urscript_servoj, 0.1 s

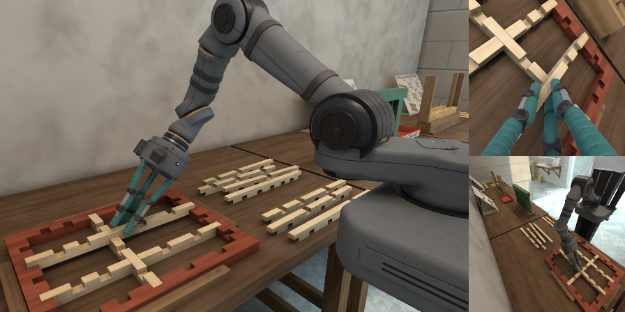R joints -34 28 48 106 -98 -53 143, 557 329 43, -1 67 -74, 1 74 67, 21. Torso joints 713. Base. Camera -52 563 397, 70 -64 -31, -67 -74 1
servoj([-0.5979, 0.4832, 0.8399, 1.8445, -1.7023, -0.9309, 2.4918])
rq_move(213)
set_torso([0.713])
set_base([0.000, 0.000, 0.0000])

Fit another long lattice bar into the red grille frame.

servoj([-0.5975, 0.4819, 0.8471, 1.8390, -1.7003, -0.9281, 2.4884])
rq_move(236)
